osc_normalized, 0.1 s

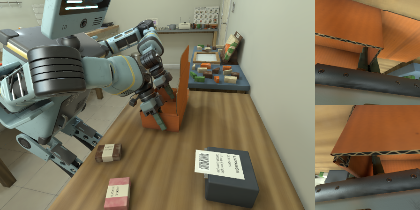R 548 -110 27, 49 -18 -85, 4 98 -19, 21. L 548 119 37, 50 -3 -86, 5 100 0, 2. Base. Camera 660 -635 438, -21 83 -51, 97 22 -5

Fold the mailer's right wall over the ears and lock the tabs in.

[0.000, 0.000, 0.000, 0.000, 0.000, 0.000, 0.63, 0.000, 0.000, 0.000, 0.005, -0.007, -0.007, 0.90, 0.000, 0.000, 0.000]
